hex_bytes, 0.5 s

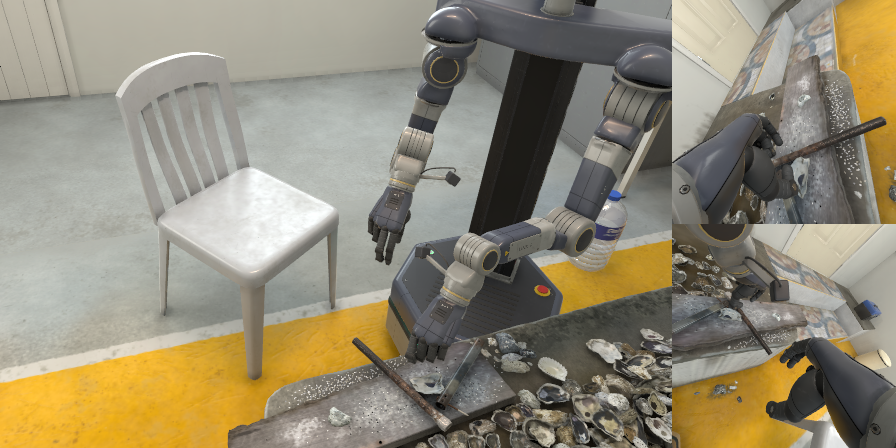R 168 808 957, 1 100 2, -45 2 -89, 62, tips 15 8 124, 24 86 125, 6 85 125, -10 40 66, -21 39 60. L 223 897 733, -2 100 -2, 64 3 77, 19, tips 16 -23 107, 17 -70 108, 6 -44 75, -10 -40 66, -21 -39 59. Camera 1021, 3 61 79, 100 -5 0

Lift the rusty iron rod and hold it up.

9818058658008008005838008008008008008008008008008008008008008008008796F2929814805866D288007EF7FD7FF8048058008007EE7FE8017F07F77F780A
